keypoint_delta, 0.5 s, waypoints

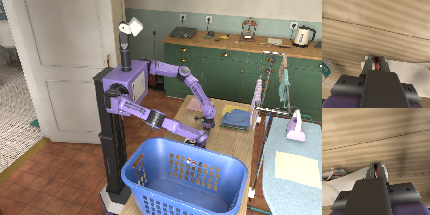R 233 1218 1283, 0 100 0, -34 0 -94, 10. L 330 1218 1579, 0 100 0, -33 0 -94, 22. Base. Camera 2032, 0 53 85, 100 1 0

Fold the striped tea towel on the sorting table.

R501502503497500490504500509 L500502498502500508496500490 B500500500
